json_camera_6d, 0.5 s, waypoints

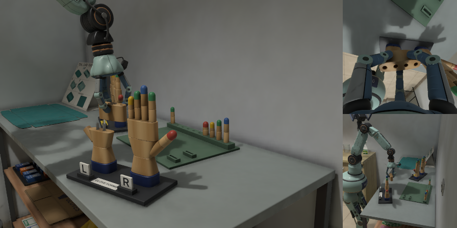R -171 -24 910, 16 97 17, 53 6 -85, 38, tips 0 -26 146, 23 13 146, -24 13 147. Base. Camera 372, -3 -97 -22
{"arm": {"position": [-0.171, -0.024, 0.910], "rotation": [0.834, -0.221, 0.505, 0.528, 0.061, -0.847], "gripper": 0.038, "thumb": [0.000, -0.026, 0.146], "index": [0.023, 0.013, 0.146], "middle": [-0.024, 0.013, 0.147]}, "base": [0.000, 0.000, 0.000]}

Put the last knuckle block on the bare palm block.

{"arm": {"position": [-0.201, -0.021, 0.876], "rotation": [0.904, -0.183, 0.387, 0.405, 0.068, -0.912], "gripper": 0.023, "thumb": [0.000, -0.022, 0.145], "index": [0.016, 0.012, 0.144], "middle": [-0.016, 0.008, 0.144]}, "base": [0.000, 0.000, 0.000]}
